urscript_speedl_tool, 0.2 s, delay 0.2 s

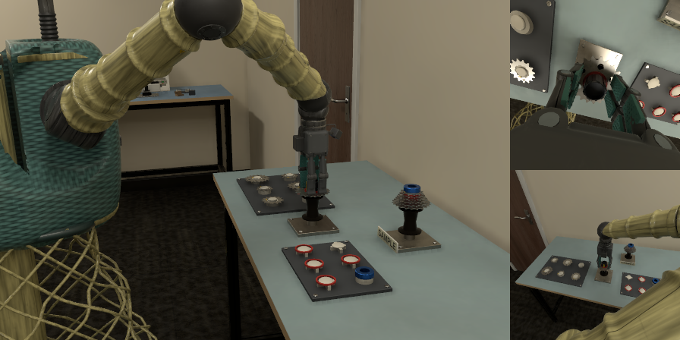R 137 444 1365, -1 100 1, 22 1 -98, 49. Base. Camera 564, -1 28 96, 100 3 0

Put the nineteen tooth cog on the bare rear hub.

speedl(in_tool([-0.013, -0.101, -0.098, -0.01, 0.00, 0.19]), a=5)
rq_move(131)
set_base([0.000, 0.000, 0.00])
